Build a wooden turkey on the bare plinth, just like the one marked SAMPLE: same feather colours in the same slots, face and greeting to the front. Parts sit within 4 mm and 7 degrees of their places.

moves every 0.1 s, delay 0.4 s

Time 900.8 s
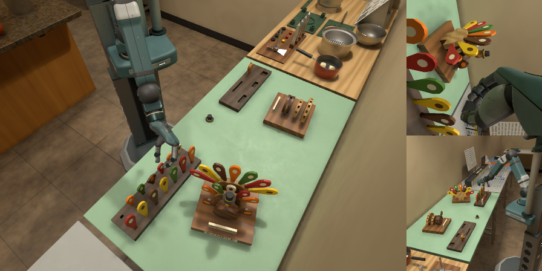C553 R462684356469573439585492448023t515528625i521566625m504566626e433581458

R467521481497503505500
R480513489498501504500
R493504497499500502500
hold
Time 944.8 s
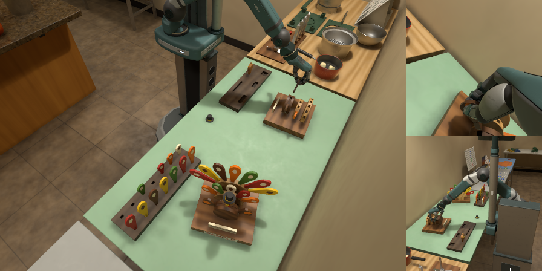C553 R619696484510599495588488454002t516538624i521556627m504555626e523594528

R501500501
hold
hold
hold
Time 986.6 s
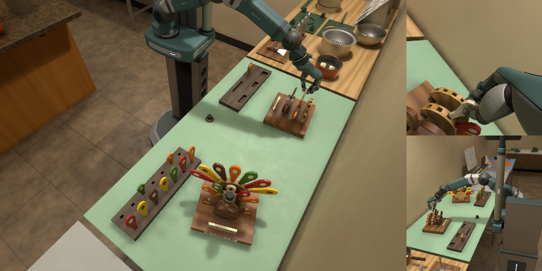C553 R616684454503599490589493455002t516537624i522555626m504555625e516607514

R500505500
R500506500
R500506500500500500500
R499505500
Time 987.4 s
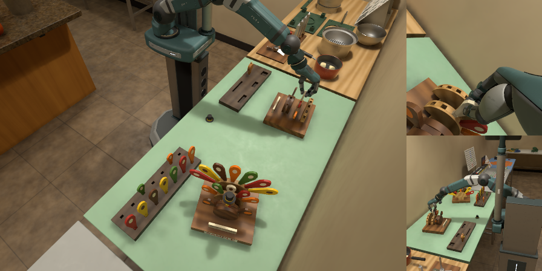C553 R616689454503599490589493455002t516537624i522555626m504555625e517609513

hold
Rt501509497i499493498m500497499
Rt500501500i500499500m500499500
Rt500498500i500502500m500502500
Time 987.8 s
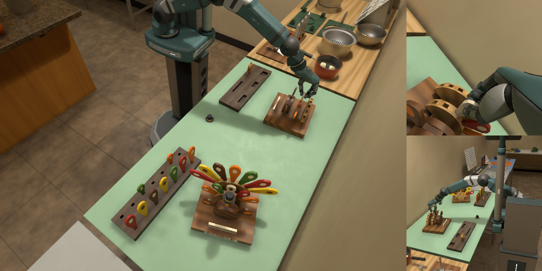C553 R616690454503599490589493455003t516537624i522555627m504555626e517609513

Rt500496500i500504500m500504500
Rt500490500i500513499m500511500
Rt500490500m500509500
Rt499495500i499506499
Rt499500500
R499491501
R498475503i500499500
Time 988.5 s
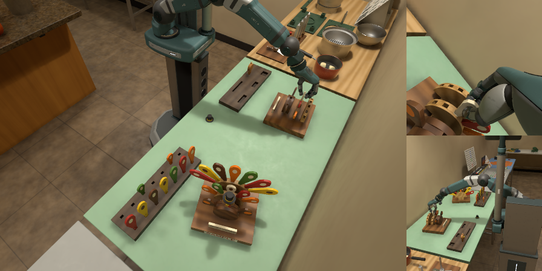C553 R616690454503599490589493455018t516530624i522563626m504563626e517609513

R492467512502502498500
R483471525505505497500
R475483534507507496500
R471497539508508495500
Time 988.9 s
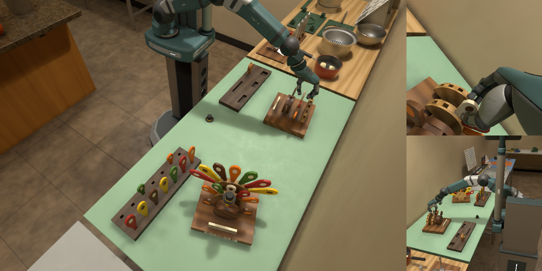C553 R616688454503599490589493455024t515528624i521567625m504566626e516606514

R468508540509509494500
R467514540509509494500
R466516539509509495500
R466518538509509495500
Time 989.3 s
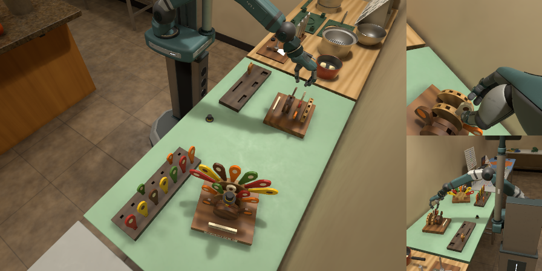C553 R608678465508600496585491448023t515528624i521566625m504566626e507591522

R466519536509509495500
R465519535509509495500
R465519534509509495500
R464520534509508496500
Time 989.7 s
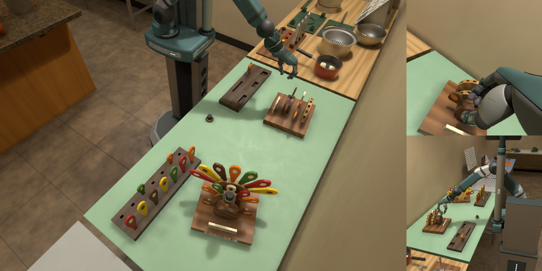C553 R594684482517598507576491436023t515528624i521566625m504566626e498581529

R466519531509508496500
R468518527508508496500
R477513520506505497500
R489506510503502499500
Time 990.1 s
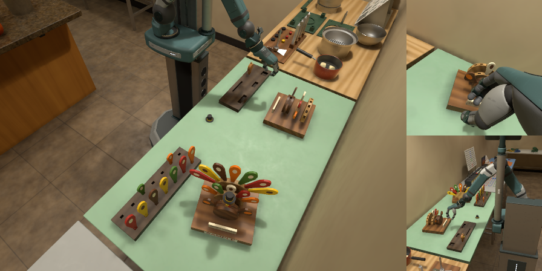C553 R579692498527595517566494425023t515528624i521566625m504566626e493576533

hold
hold
hold
hold
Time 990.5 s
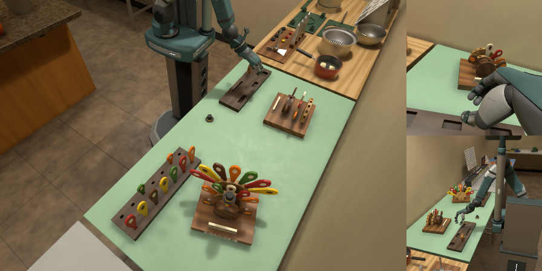C553 R568698508534591523559499419023t515528624i521566625m504566626e492575535

hold
R501501500
hold
hold
hold
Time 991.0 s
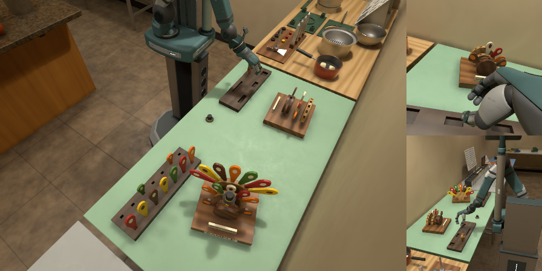C553 R568698508534591524559499419023t515528624i521566625m504566626e492575535

B502500499
B508500497
B516500494
B525500491
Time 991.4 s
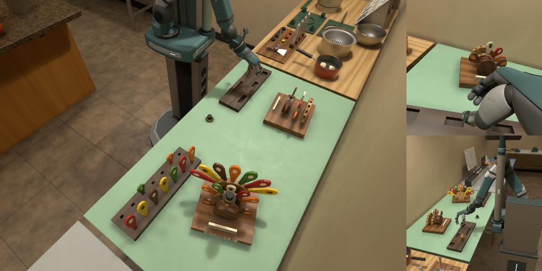C553 R568698508534591524559499419023t515528624i521566625m504566626e492575535

B533500487
B541499484
B548499482
B555499481
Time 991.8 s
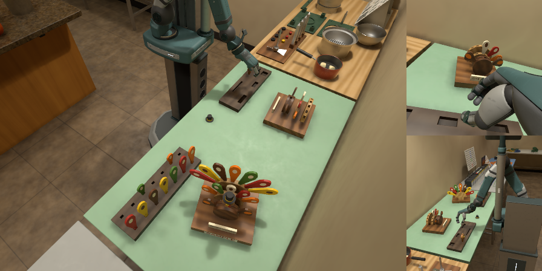C553 R563698501534591523558499418023t515528624i521566625m504566626e488575529

B560499479
B564499476
B568498475
B570498473
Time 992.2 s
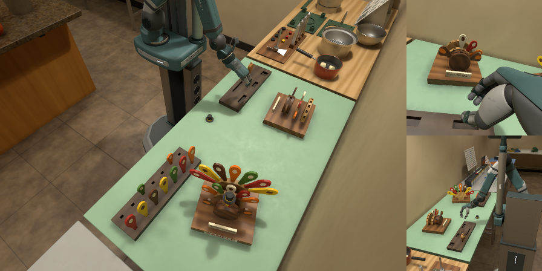C553 R549698479535591521553499415023t515528624i521566625m504566626e475575511

B571498474
B572498475
B570498475
B568499475
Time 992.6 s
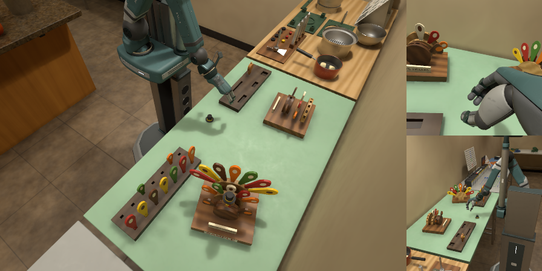C553 R525698448537591519547499411023t515528624i521566625m504566626e454575486

B565499476
B560499477
B555499479
B549499482
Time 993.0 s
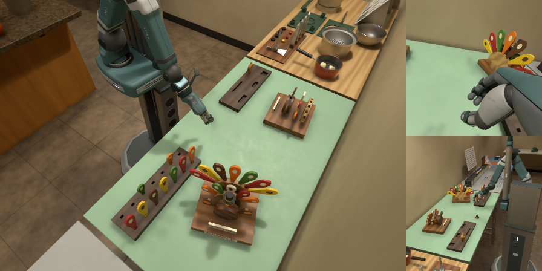C553 R499698419538591516540499408023t515528624i521566625m504566626e431575462

B542499484
B534499487
B527499491
B518500495
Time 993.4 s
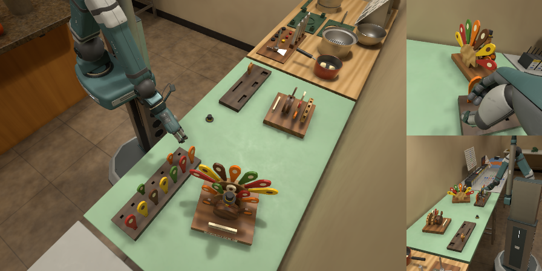C553 R476698397539591513534499406023t515528624i521566625m504566626e411575444

B509500498
B505500500
B508500504
B516500511
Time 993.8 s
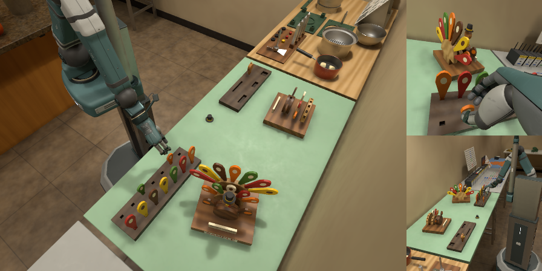C553 R464698387540591512531499405023t515528624i521566625m504566626e400575436

B525500518
B534500525
R500500501 B542501531
B548501537
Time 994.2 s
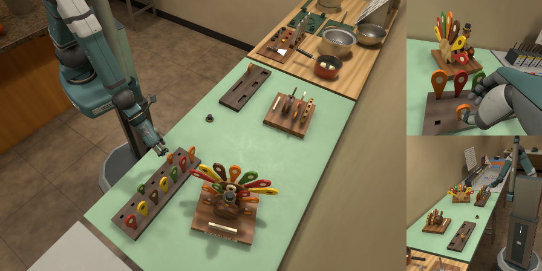C553 R462698385539591512532499405023t515528624i521566625m504566626e398575434

B554502540
B559502543
B564503546
B568503549
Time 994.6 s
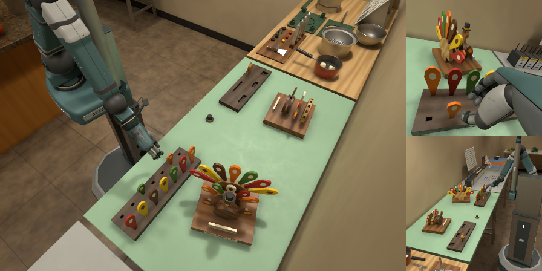C553 R457698381538591516540499408023t515528624i521566625m504566626e388575424

B570503550
B572504551
B571504551
B571504549
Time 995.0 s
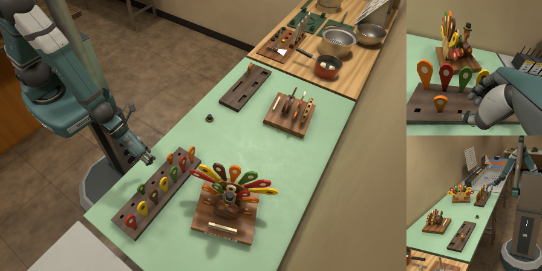C553 R449698374536591521552499415023t515528624i521566625m504566626e375575407

B569503548
B566503546
B563503544
B558503540
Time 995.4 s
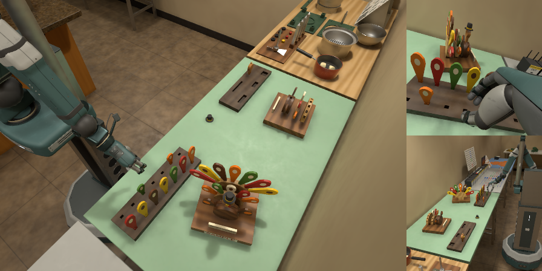C553 R441698365532591526565499424023t515528624i521566625m504566626e364575386

B552502535
B545502531
B538501527
B531501521
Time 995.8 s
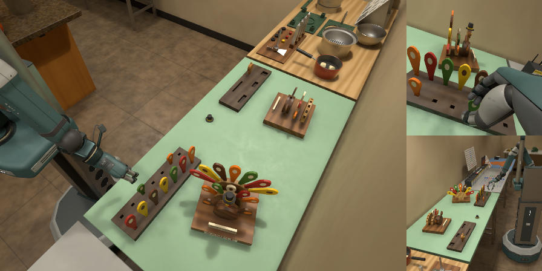C553 R435698355528591530574499433023t515528624i521566625m504566626e356575366

B523501515
R500500500 B514501510
B506501504
hold
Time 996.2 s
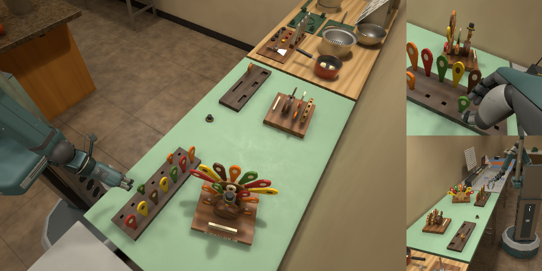C553 R433698349526591533580499439023t515528624i521566625m504566626e352575353

hold
hold
hold
R515503499500499500500t500499500i500501500m500501500 B500500500
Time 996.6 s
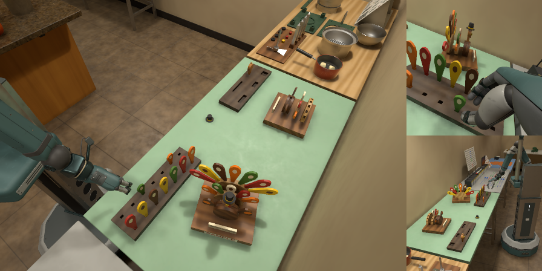C553 R432698347525591533581499441023t515528624i521566625m504566626e352575350

R528507499499499501500
R528516501500499501500
R519523503500499500500
R509525504
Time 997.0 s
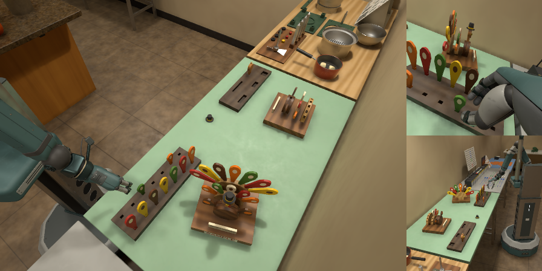C553 R434699347525591533581499441023t515528624i521566625m504566626e353576350

R504521503
R502512501
hold
R499500500
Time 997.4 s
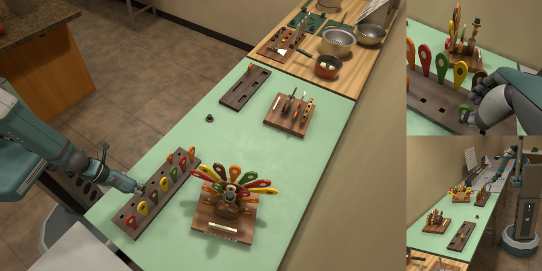C553 R443708348523591533582500443025t515527624i521567625m504567626e364583350

R499500500500500500500
Rt500505500i500495500m500494500
hold
Rt500505500i500494500m500494500
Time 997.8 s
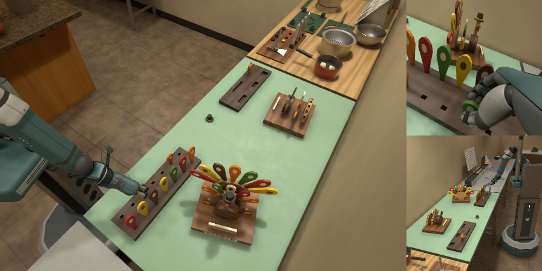C553 R444711349524591533582500443025t515527624i521567625m504567626e366586350

Rt500505500i500494500m500494500
Rt500504500i500494500m500494500
Rt500504500i500494500m500494500
Rt500505500i500494500m500494500
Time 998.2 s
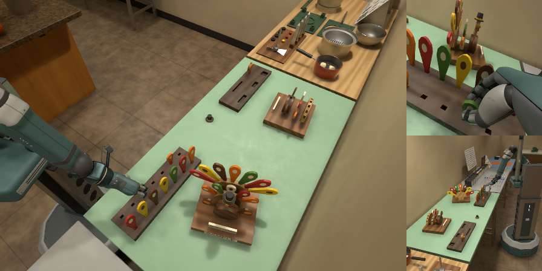C553 R444711349524591533582500443015t515531624i521562626m504561626e366586350

Rt500500499i500494500m500499500
Rt501508497i500495498m500497498
Rt502516494i499492495m500495496
R500499500t502522492i499490494m501493496
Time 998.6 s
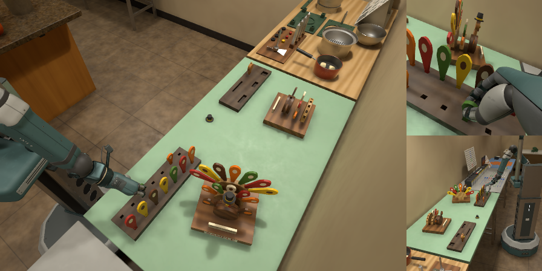C553 R444711349524591533582500443005t515535625i521556626m504555626e366586350

R500496500t502520493i499489495m501494497
R500492501i499488495
R499487501m500493497
R499483500
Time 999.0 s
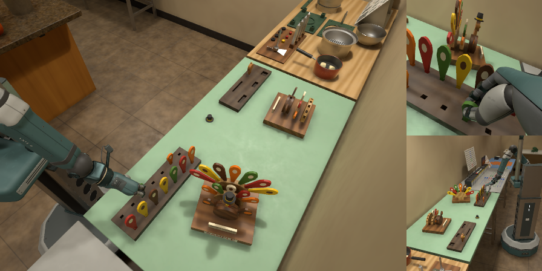C553 R444711349524591533582500443003t515536624i521554625m504554625e366586350

R500480500
R500481500
R500487500
hold
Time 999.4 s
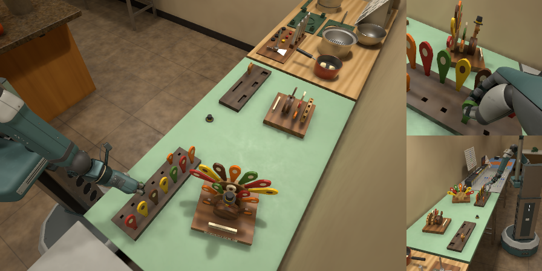C553 R444706349524591533582500443002t515537624i521555625m504555625e362582350

hold
hold
Rt503518494
hold
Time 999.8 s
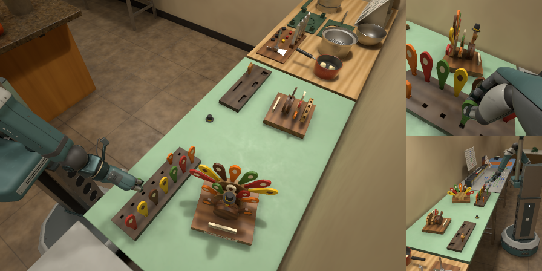C553 R444700349524591533582500443002t515537624i521555625m504555625e359579350

hold
Rt502518493
Ri499489496
hold
hold
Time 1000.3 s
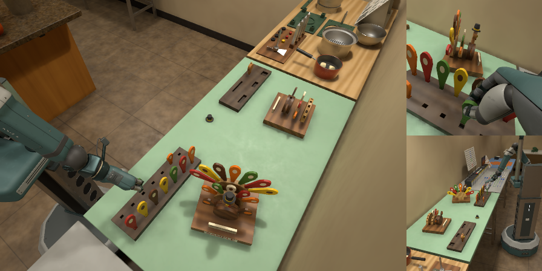C553 R444700349524591533582500443002t516537624i521555625m504554625e359579350

hold
hold
R501484500
R504467499
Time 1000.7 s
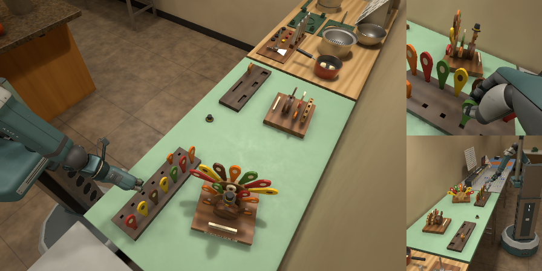C553 R444700349524591533582500443002t516538624i521556626m504555625e359580350

R511457498497497500500
R520456496495494501500
R530459495493492503500
R537463494491490503500
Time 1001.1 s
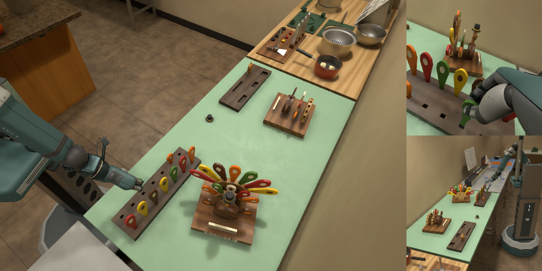C553 R444696349524591533582500443002t516538624i521556626m504555625e354576351

R540468494490488503500
R542471494489487503500
R544474493489487503500
R544475493489487503500
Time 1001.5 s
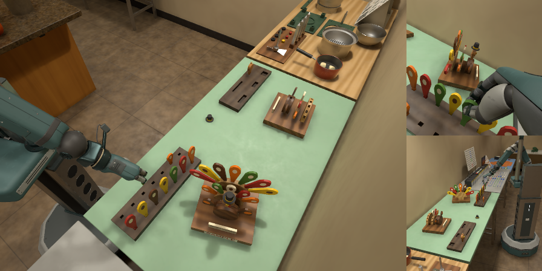C553 R454678347518594527587498450002t516538624i521556626m504555625e351574351

R544476493489487503500
R544476492489487502500
R544477492490487502500
R543478492490487502500
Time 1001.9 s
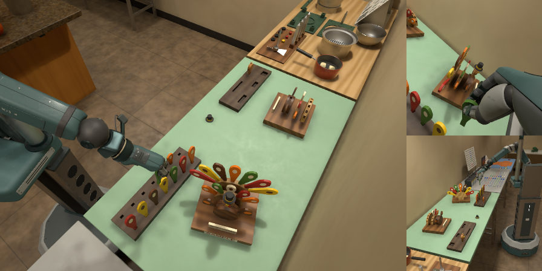C553 R472666343509599514595496469002t516538624i521556626m504555625e360581350

R538481493491489502500
R532483494493491501500
R520488496495494500500
R508494498
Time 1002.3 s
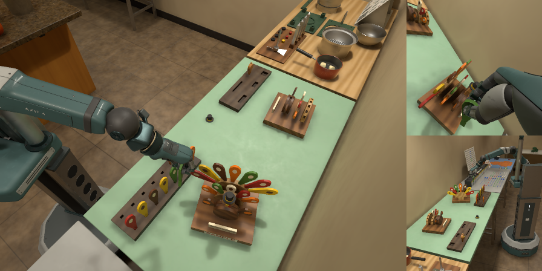C553 R490657339502600500599498488002t516538624i521556626m504555625e375595349

hold
R500498500500500499500
hold
hold
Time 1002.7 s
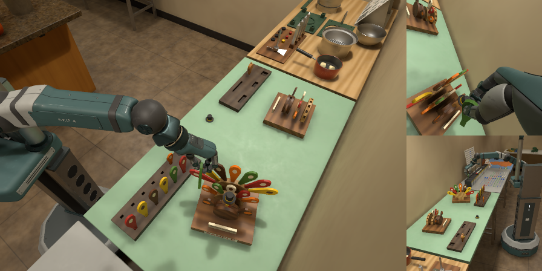C553 R502651337500600491600500501002t516538624i521556626m504555625e385611348

B498500499
B492500495
R500499501 B484500490
B475500485
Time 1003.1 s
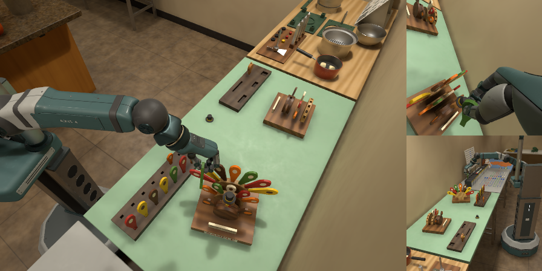C553 R502651337501600491600499501002t516538624i521556626m504555625e385611348

B467501480
R500500500 B460501475
B453501472
R500500501 B447501469
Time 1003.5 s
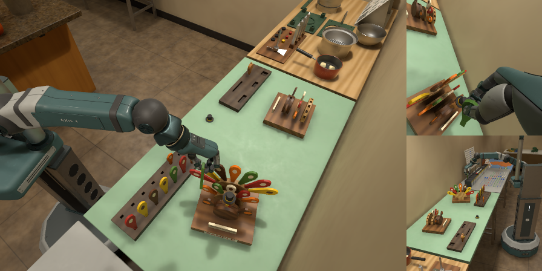C553 R502651337501600491600499499002t516538624i521556626m504555625e386611352

B441502464
B436502461
B433502460
R500500500 B431503458
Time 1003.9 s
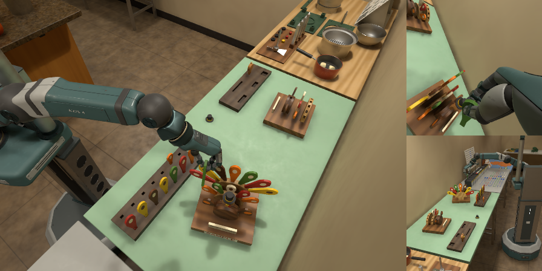C553 R504651340500600491600499491002t516538624i521556626m504555625e390611364

B429503455
B429503457
B428503458
R500500500 B430503458
